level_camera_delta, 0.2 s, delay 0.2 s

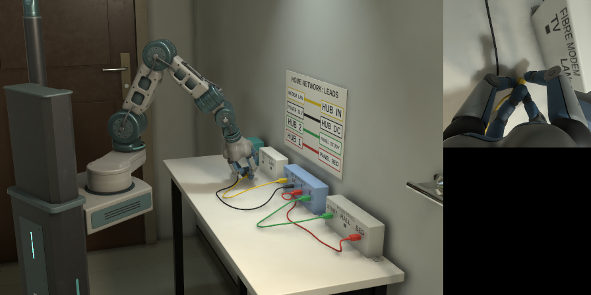R 88 631 1856, 31 91 28, 69 -1 -73, 10, tips 0 -15 158, 32 0 157, 0 15 160, 12 0 137. Base. Camera 666, 0 28 96, 100 0 0

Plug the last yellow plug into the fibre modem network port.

R503493500510504490490t500506497i500500500m500490496r499500500 B500500500
